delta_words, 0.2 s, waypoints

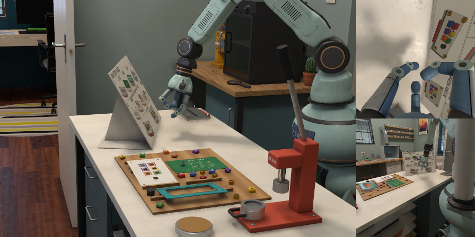R -6 505 1912, -22 96 -15, -87 -13 48, 9, tips 0 0 147, 16 10 108, -16 9 109. Base. Camera 590, 1 26 96, 100 -2 0

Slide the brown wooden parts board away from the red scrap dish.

R left 15 up 1 near 53 tipnear 9 cw 24 tipright 1 close 1i500500500m500500500 B500500500
